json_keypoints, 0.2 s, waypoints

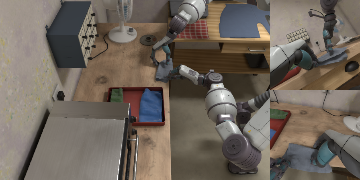R 675 -164 853, -15 39 -91, 95 -21 -24, 46, tips 21 25 154, 30 92 155, 6 91 155. L 614 -51 844, 70 -27 -66, -65 13 -75, 0, tips 22 -49 154, 29 -67 156, 6 -60 154. Base. Camera 700 985 1855, 9 -67 -74, -100 -9 -4
{"right": {"points": [692.6, -211.4, 962.1, 643.7, -157.6, 861.1, 706.6, -171.2, 845.2], "thumb": [21.2, 24.7, 153.5], "index": [29.9, 91.6, 154.8], "middle": [5.9, 91.0, 154.7]}, "left": {"points": [529.9, -18.7, 923.6, 607.5, -49.9, 836.9, 620.6, -52.6, 851.9], "thumb": [21.6, -48.9, 154.1], "index": [29.5, -66.6, 155.5], "middle": [6.4, -59.9, 154.1]}, "base": [0.0, 0.0, 0.000]}

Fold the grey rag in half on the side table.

{"right": {"points": [688.1, -210.6, 975.0, 642.8, -159.0, 871.1, 706.2, -172.3, 857.9], "thumb": [21.2, 24.4, 153.2], "index": [30.1, 92.2, 154.6], "middle": [5.8, 90.5, 154.6]}, "left": {"thumb": [23.5, -74.4, 144.4], "index": [28.8, -49.6, 148.6], "middle": [6.4, -54.0, 150.9]}}
